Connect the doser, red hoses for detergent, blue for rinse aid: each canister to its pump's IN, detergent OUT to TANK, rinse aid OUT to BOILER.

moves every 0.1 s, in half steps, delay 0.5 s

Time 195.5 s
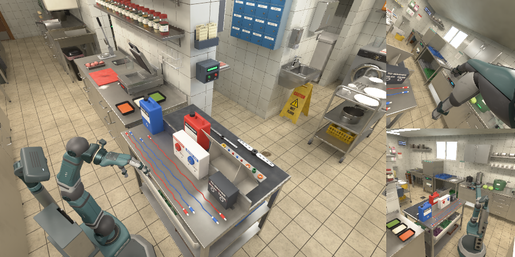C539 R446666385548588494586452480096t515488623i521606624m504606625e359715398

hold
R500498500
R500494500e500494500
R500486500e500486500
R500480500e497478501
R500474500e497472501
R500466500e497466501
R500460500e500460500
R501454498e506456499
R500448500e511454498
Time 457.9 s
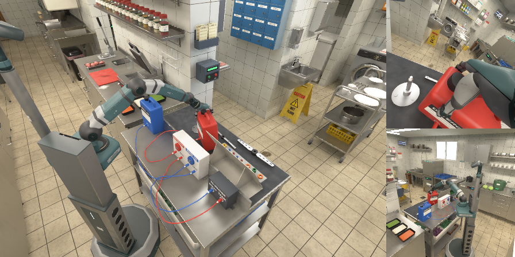C539 R521722566499598518594495533096t508494623i519616617m505615622e428632503

R493486495
R497486491
hold
R497486491
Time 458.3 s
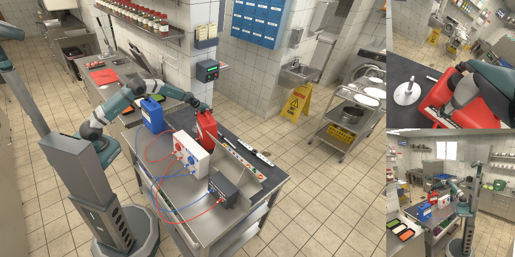C539 R520722567498599517594496534096t507494623i520615617m506614622e427632504

hold
R498486492
hold
hold
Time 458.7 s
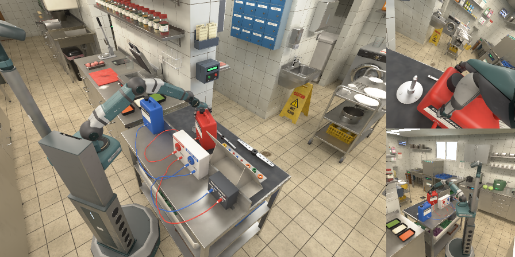C539 R519722567497599516594498535096t507493623i521614617m506614623e427632504

R492486483494498501500
R486486478493496500500t510534502i499471507
R482486473492494502500
R480486469492494502500
R478488468491494503500
R478490468489494505500
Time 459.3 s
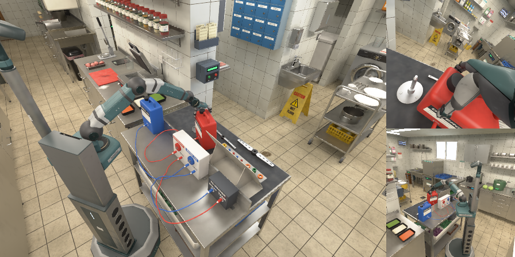C539 R519722568496599516594498535096t507493623i521614618m506613623e427632504

R478492468490496508500
R481492468490496508500
R479494466490496508500
R479496466491496506500
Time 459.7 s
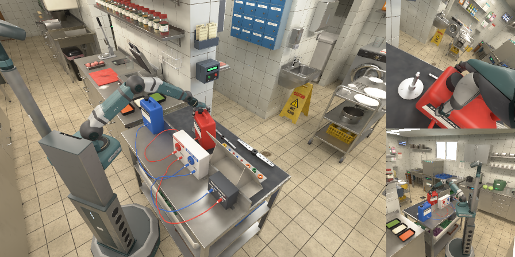C539 R516722566498599512592497540096t512494623i522615617m507614623e425629503

R477496467493498507500t502532501
R477498470493498507500
R476500471492498509500
R479502474492498509500
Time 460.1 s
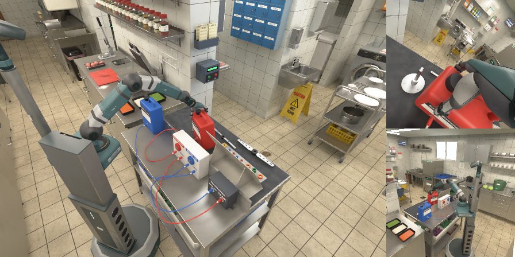C539 R512721563499600508589497545096t514494624i523615618m508614622e423625502

R485502475t500532501i499470507
hold
hold
hold
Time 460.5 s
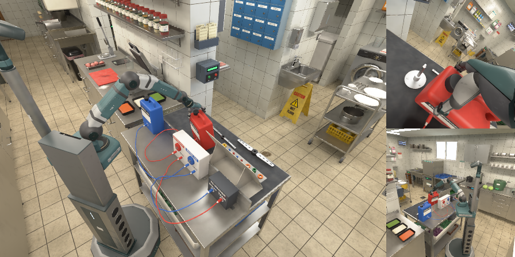C539 R508720561501600505587497549096t515493624i522615618m508614622e420622500

R502508489495502507500
R506512495498500503500
R512514501
R515516503498500503500t501534502m498477503
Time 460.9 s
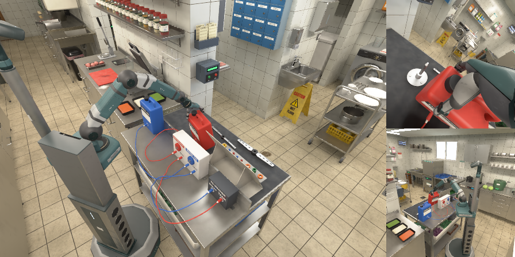C539 R505720559501600504586497550096t514493624i522615618m507615622e419620499

R517518504
R517518504t504535502i500473506m499479502
R517520507498500499500
R519520508
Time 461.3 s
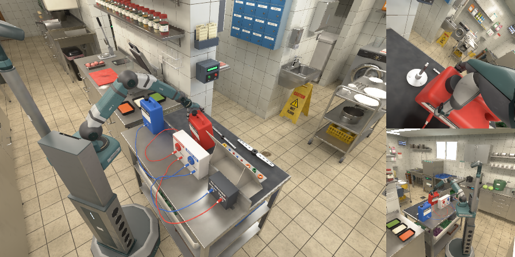C539 R506720560502600505586496551096t512493623i522614618m507614622e419621500

R519520508t508536503i500472506
R519520511499500497500
R518520510
R515522510
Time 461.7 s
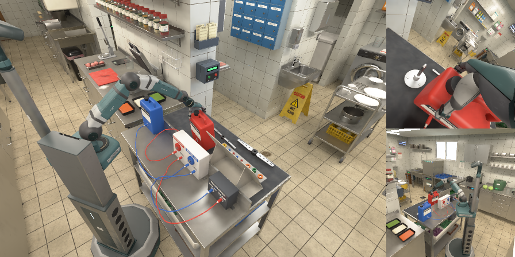C539 R509720561500600504586498550096t509490622i521611619m506611623e422624501

R507520507
hold
hold
hold
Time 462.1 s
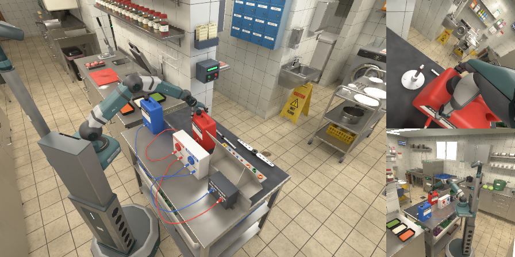C539 R514721563498600502586500550096t509489622i520611620m506611624e425628503

hold
R499516504t501524504i500486504m500490501
R504514505t501500500i500500501m501500500
R507512505t500498500i500502499m500502499
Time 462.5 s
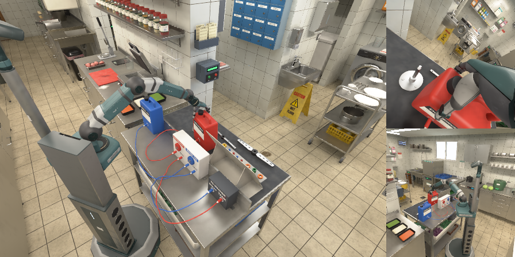C539 R516721564497600502587502550096t509489622i520611620m505611624e427631504

R509508504t501496499i501503497m500504497
R506502502t501491497i501508493m500508493
R503498499t504485492i502511490m499509491
R506502499t505488493i502514488m499509491
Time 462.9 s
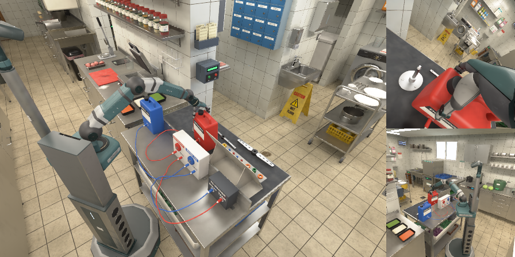C539 R516721564497600502587501550096t509489622i519611619m505611624e427631504

R509510501t504494495i501507495m499502498
R506512502498498499500t503500499i500498503m500496503
R502510501i500492508
R499506502i500490509
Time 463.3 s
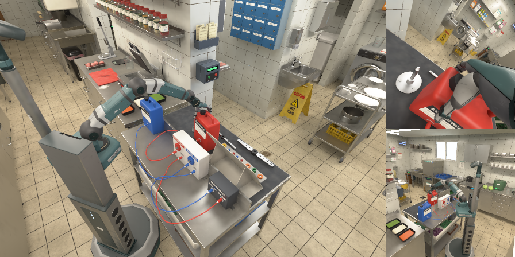C539 R519723565499600502586500550096t509484621i520618615m505617620e428633504

R499504502501500498500i500492506m500499501
hold
Rt501500500
Rm500499501
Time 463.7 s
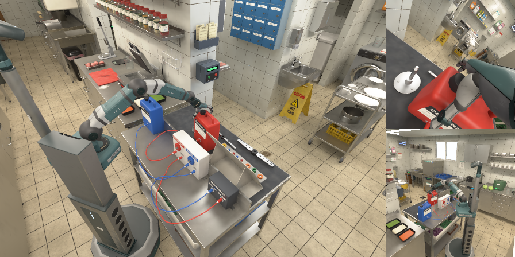C539 R520724565500600502586499551096t514474615i521630606m504623614e429634504

Rt500501501i500497502m500498501
Rt500504502i500495503m500496502
Rt500505503i500495503m500496502
Rt500505502i500495503m500496502
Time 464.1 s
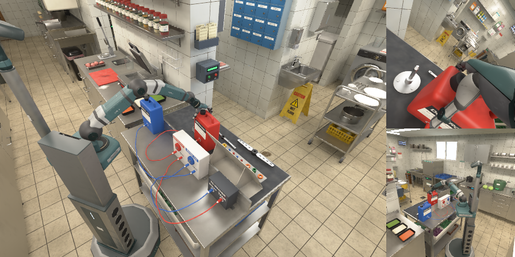C539 R520725565501600502586498551096t515474615i521620615m504620617e429635504

Rt500504501i500495502
Rt500503501i500495503m500498501
Rt500502501i500494503m500498501
Rt500502501
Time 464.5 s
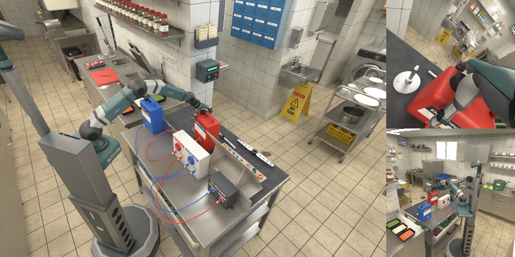C539 R520725565501600502586498551096t515476616i521618616m504617618e429635504

Rt500502501
hold
hold
R496502499
R494496498
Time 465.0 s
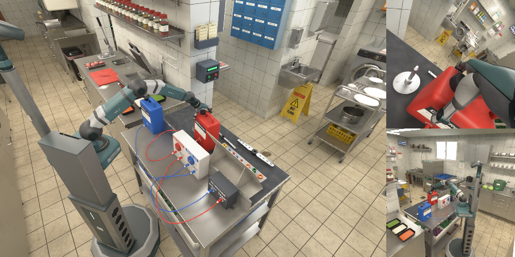C539 R520725565501600502586498551096t515481618i521617617m504614620e429635504

R489490498497498501500
R485486497498496499500
R481484496497494498500t500501500i500494503m500499500
R482488495497494498500t500502500i500493503
Rt500503501i500492504m500496501
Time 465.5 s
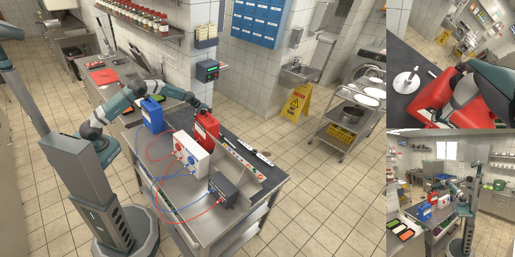C539 R520725565501600502586498551096t515483619i521616618m504613621e429635504

R491496499t500503501i500491504
Rt500503501i500490504m500495501
Rt500503501
R497498498500500500500t500504501i500490504
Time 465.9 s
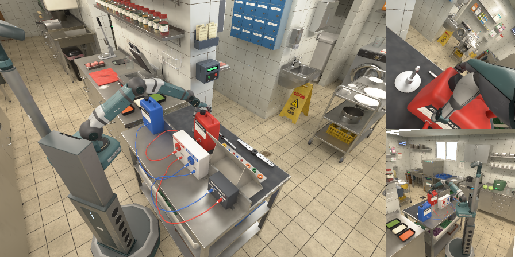C539 R518723565501600500585499553096t515484619i521618617m504615620e427632504

Rt500504501i499490503m499495501
R498498496t500505502i499488505m499493503
Rt500506502i499488504m499493502
Rt500507502i499488505m499493502
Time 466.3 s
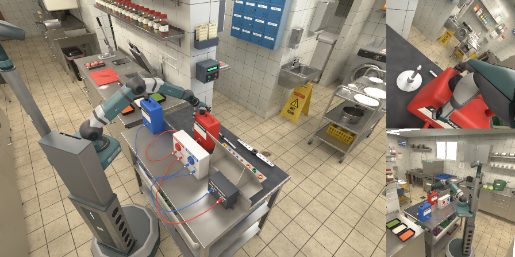C539 R518722565501600500584499554096t515487620i521616618m505615620e427632504

R497498498t501508502
Rt501509502i498487505m499493502
Rt502510502
Rt503511502i499486504m499492501
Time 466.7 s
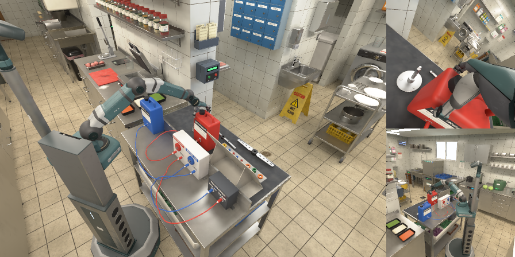C539 R518722566501600499584499554096t515491622i522613619m505613621e427632504

Rt503512502i499485504
Rt502506502i499493503m500496501
Rt501500500i500501500m500500501
Rt500497499i500503499m500502499
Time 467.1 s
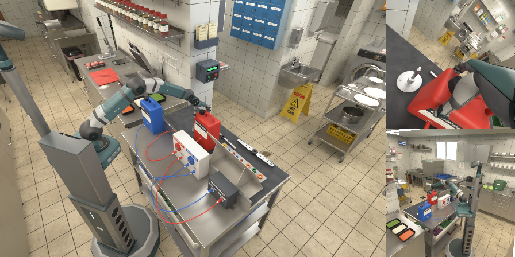C539 R518722566501600500584499555096t514491622i522613620m505612622e427632505

Rt500495498i500503498m500503497
Rt498491496i499503497m499504496
Rt498490496i499502497m499503496
Rt499491496i498502497m499503497
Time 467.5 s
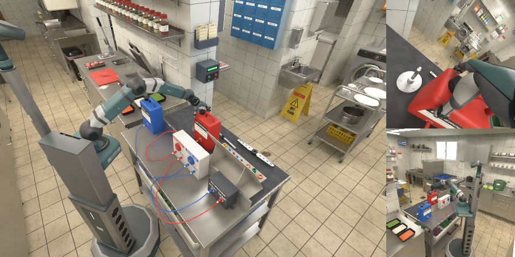C539 R518722566501600499584499555096t513491622i522614620m505613622e427633505

Rt500494497
R501502498498498499500t503496498i500501500m499500500
R501508496499496497500t503497499i500498503m500499502
R499514494498496496500
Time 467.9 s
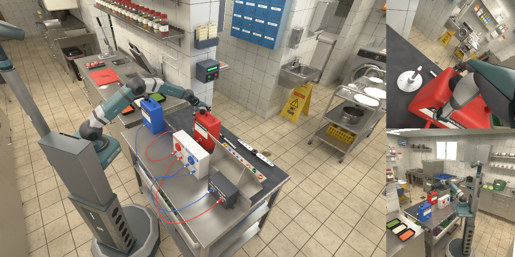C539 R518722566501600500584499554096t512485620i522619616m505618618e427632504

R501514496498496496500i500497502m500499501
R499512497t501500500i500496502
R498510499498498499500i500495502
Ri500495503
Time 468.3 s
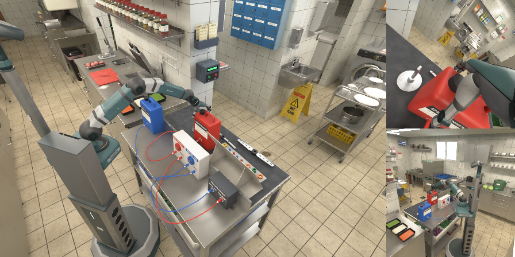C539 R518722565502600499583499555096t513477616i521621614m504620616e427632504

R498508499i500494503
hold
Rt500504502i500497501m500495503
hold
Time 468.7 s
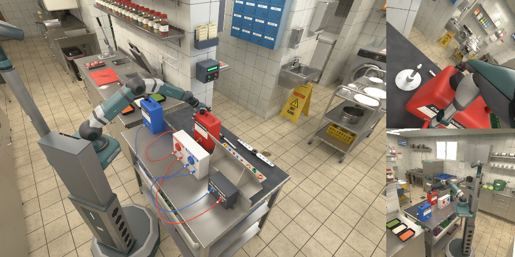C539 R518724565505600499582497557096t515475616i521621615m504619618e427632504

Rm500495503
Rt500502501i500499500m500500499
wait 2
Rt500506502i500493504m500494503
Rt501522506i500483507m500488504
